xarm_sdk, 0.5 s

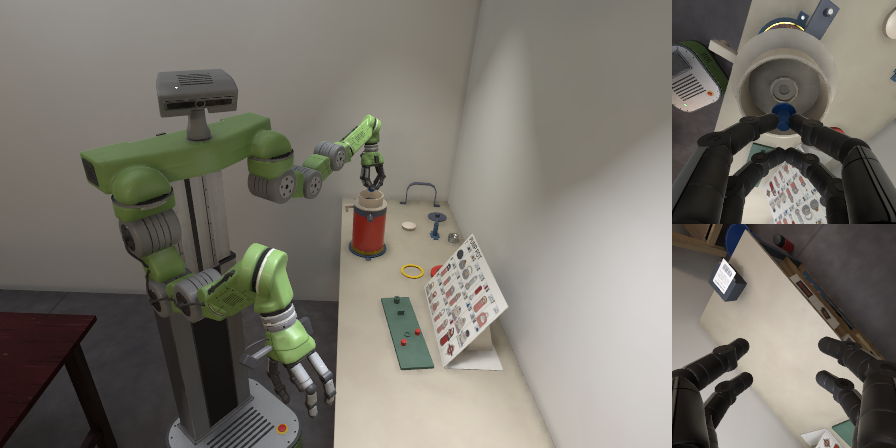R 640 -223 427, 40 -2 -91, -91 7 -40, 64, tips 19 -40 146, 18 40 146, -18 40 146, -18 -40 146. L 42 795 319, 23 -11 -97, 42 91 0, 7, tips 19 11 147, 18 -12 147, -18 -4 146, -18 7 146. Base. Camera 1016 -594 1086, -56 66 -49, 75 66 2
right.set_servo_cartesian([640.2, -223.1, 426.6, -156.1, 0.7, -93.9])
right.set_gripper_position(431)
right.move_thumb(19.0, -39.8, 146.5)
right.move_index(18.4, 40.2, 146.2)
right.move_middle(-18.4, 39.8, 146.2)
right.move_ring(-18.4, -40.1, 146.2)
left.set_servo_cartesian([41.5, 794.6, 319.4, -179.8, 14.9, 155.1])
left.set_gripper_position(48)
left.move_thumb(18.5, 10.9, 146.7)
left.move_index(18.4, -12.2, 146.8)
left.move_middle(-18.4, -4.3, 146.0)
left.move_ring(-18.4, 7.4, 145.9)
base.move(0.0, 0.0, 0.0)

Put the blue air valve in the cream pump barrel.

right.set_servo_cartesian([639.8, -223.0, 426.8, -156.1, 0.8, -93.9])
right.set_gripper_position(433)
right.move_thumb(19.0, -40.0, 146.5)
right.move_index(18.4, 39.9, 146.2)
right.move_middle(-18.4, 40.0, 146.2)
right.move_ring(-18.4, -41.2, 146.2)
left.set_servo_cartesian([43.7, 794.7, 289.9, -180.2, 13.8, 155.0])
left.set_gripper_position(0)
left.move_thumb(18.5, 3.9, 144.0)
left.move_index(18.4, -1.8, 142.4)
left.move_middle(-18.4, 3.8, 142.5)
left.move_ring(-18.4, -0.9, 142.5)
base.move(0.0, -0.1, 0.0)
